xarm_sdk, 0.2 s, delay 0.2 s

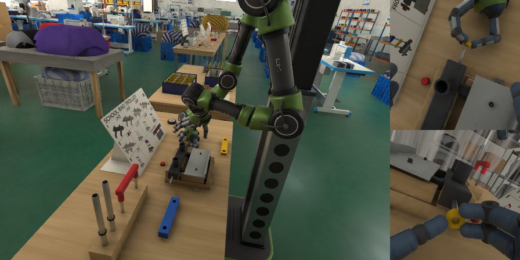R 311 2 59, 4 100 2, 86 -5 50, 10, tips 0 -16 129, 12 12 131, -12 12 131. L 279 74 173, 36 -32 -88, -92 -28 -28, 126, tips 0 75 146, 12 -74 147, -12 -74 147. Base. Camera 137 957 685, 12 -87 -49, -98 -18 7
right.set_servo_cartesian([310.8, 1.8, 58.7, 87.5, -59.8, 179.7])
right.set_gripper_position(70)
right.move_thumb(0.0, -15.5, 128.9)
right.move_index(11.5, 12.3, 131.2)
right.move_middle(-11.5, 11.6, 131.0)
left.set_servo_cartesian([279.4, 74.2, 173.3, -162.5, -23.4, -80.0])
left.set_gripper_position(850)
left.move_thumb(0.0, 75.3, 145.8)
left.move_index(11.5, -73.6, 146.6)
left.move_middle(-11.5, -73.9, 146.5)
base.move(0.0, 0.0, 0.0)

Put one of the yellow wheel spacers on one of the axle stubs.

right.set_servo_cartesian([311.1, 14.2, 58.2, 87.5, -59.8, 179.6])
right.set_gripper_position(0)
right.move_thumb(0.0, -13.1, 128.0)
right.move_index(11.5, 10.6, 130.1)
right.move_middle(-11.5, 10.2, 130.3)
left.move_index(11.5, -74.0, 146.5)
left.move_middle(-11.5, -74.3, 146.4)
